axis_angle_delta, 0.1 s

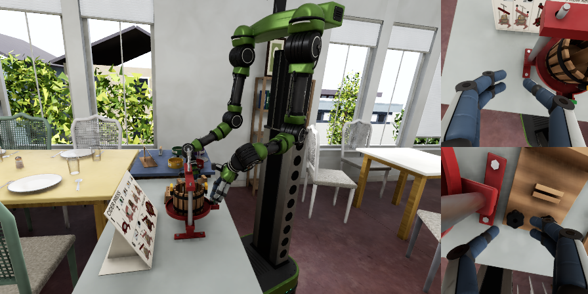R 413 -160 787, 0 -2 -100, 5 -100 2, 51, tips 0 -35 145, 12 33 147, -12 33 146. L 480 208 942, 48 -11 -87, -31 -95 -5, 27, tips 0 23 145, 12 -22 147, -12 -21 146. Base. Camera 900 920 1386, -51 -82 -27, -86 51 5

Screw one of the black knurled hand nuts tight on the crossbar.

right position: 0.0 -0.1 -0.7; rotation: 0.22 -0.26 0.94 0.1; thumb: 0.0 0.0 0.0; index: 0.0 0.1 0.0; middle: 0.0 0.0 0.0
left position: 0.0 0.0 0.0; gripper: 2.8; index: 0.0 -0.1 0.0; middle: 0.0 0.0 0.0
base: 0.0 0.0 0.0
